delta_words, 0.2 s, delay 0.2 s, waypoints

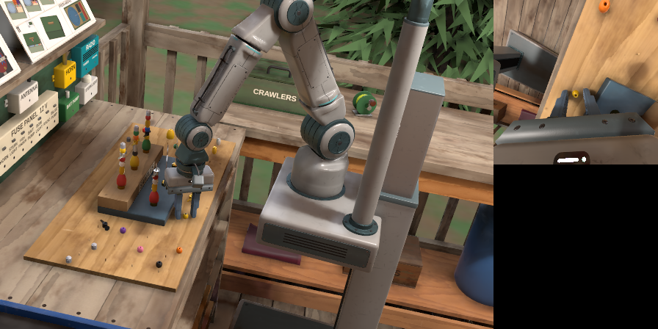R -39 837 1236, 0 100 0, -94 0 -35, 29. Base. Camera 865, 7 48 87, 99 -14 0

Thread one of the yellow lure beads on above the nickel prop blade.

R down 1 near 1 B500500500
